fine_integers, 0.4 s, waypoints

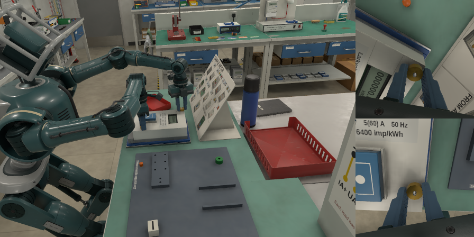R 419 -1 94, 0 0 -100, 16 -99 0, 23. L 615 117 94, 0 0 -100, 99 17 0, 23. Base. Camera 420 -1019 710, 13 85 -51, 98 -18 -5
41873,-137,9419,31285,2597,-44,2330,61450,11700,9370,20210,24003,-44,2330,0,0,0

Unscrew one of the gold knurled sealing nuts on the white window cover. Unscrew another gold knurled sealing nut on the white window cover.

41873,-136,9524,29613,10398,-58,3831,61564,11791,9475,13594,28276,-26,3330,-13,-1,-1
